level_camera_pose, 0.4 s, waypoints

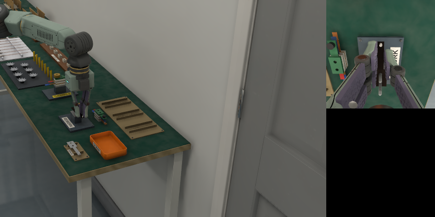R -239 798 1464, 0 100 0, -86 0 -51, 9. Camera 867, 3 47 88, 100 -6 0
R440699616500600500414500449009

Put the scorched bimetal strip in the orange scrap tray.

R441690616500600500414500449007
